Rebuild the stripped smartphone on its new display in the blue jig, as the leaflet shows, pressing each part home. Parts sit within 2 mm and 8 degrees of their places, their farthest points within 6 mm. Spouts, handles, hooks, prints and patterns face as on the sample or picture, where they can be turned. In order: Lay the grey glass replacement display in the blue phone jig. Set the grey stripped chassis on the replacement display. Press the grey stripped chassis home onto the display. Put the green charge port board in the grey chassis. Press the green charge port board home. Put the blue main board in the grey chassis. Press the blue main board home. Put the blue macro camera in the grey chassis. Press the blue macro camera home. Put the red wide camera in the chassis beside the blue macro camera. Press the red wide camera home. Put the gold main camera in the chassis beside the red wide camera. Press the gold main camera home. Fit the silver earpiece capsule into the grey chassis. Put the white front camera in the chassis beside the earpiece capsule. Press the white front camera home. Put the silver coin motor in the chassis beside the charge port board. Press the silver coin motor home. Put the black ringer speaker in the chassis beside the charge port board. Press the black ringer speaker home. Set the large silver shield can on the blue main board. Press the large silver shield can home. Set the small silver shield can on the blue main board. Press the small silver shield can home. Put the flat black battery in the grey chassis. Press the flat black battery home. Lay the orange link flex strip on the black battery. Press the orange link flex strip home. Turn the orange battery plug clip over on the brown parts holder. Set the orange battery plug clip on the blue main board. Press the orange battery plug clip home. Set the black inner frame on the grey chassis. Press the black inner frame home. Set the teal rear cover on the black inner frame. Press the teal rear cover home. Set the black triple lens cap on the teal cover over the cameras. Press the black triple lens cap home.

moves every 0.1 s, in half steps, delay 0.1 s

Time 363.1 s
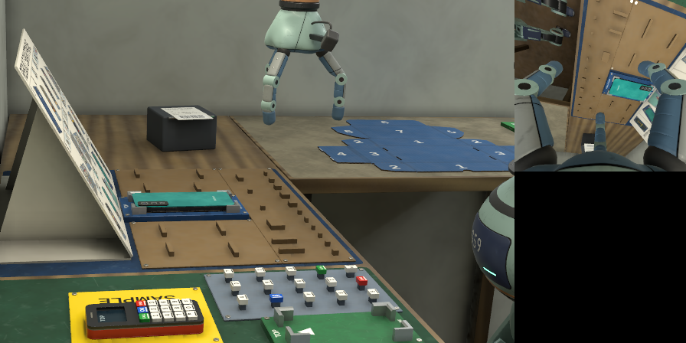C516 R516564569501600500400501504119t500432647i559534646m441534647e589456579

hold
hold
hold
hold
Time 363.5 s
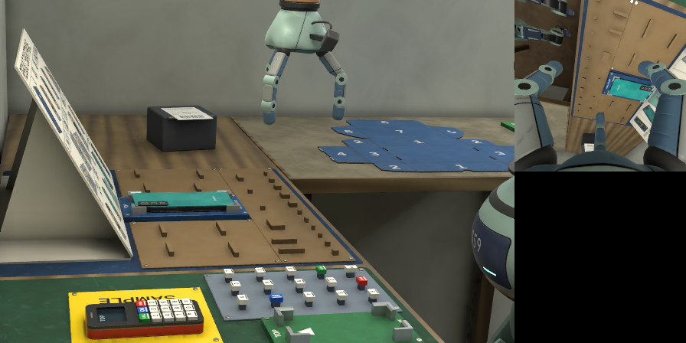C516 R516564569501600501400501504119t500432647i559534646m441534647e589456579

hold
hold
hold
hold
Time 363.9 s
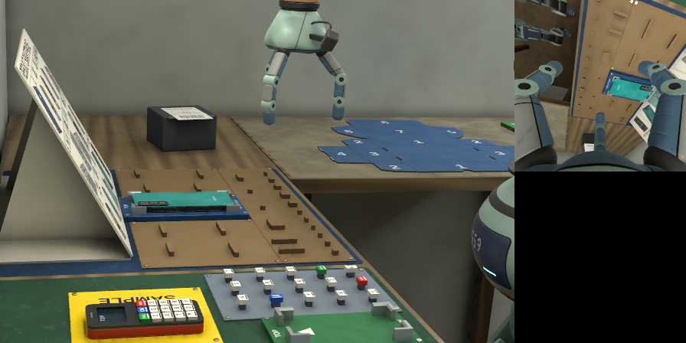C516 R516564569501600500400501504119t500432647i559534646m441534647e589456579

hold
hold
hold
hold
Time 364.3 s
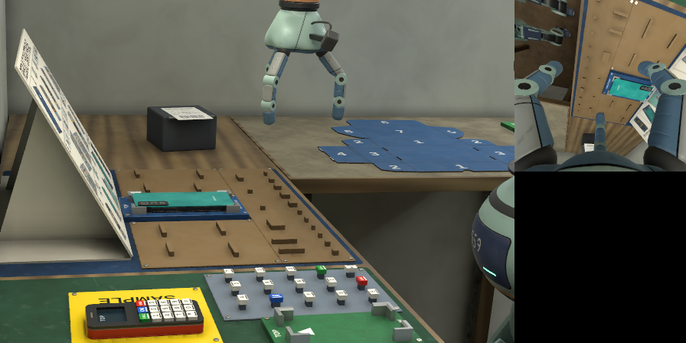C516 R516564569501600500400501504119t500432647i559534646m441534647e589456579

done
